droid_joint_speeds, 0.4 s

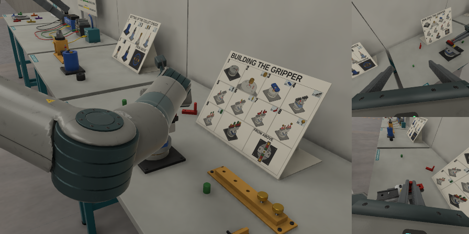R joints 70 58 -80 108 -72 37 -38, 629 -153 958, 27 78 -56, 94 -34 -1, 10. L joints 53 71 -8 144 -94 93 40, 481 331 1195, 71 -24 -66, -36 -93 -4, 128. Torso joints 701. Base. Camera 229 -941 1353, 45 78 -43, 87 -50 0

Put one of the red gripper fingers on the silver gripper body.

[-0.01, 0.00, 0.00, -0.01, 0.01, 0.00, -0.02, 1.00, 0.00, 0.00, 0.00, 0.00, 0.00, 0.00, 0.00, 0.00, 0.000, 0.000, 0.000, 0.000]
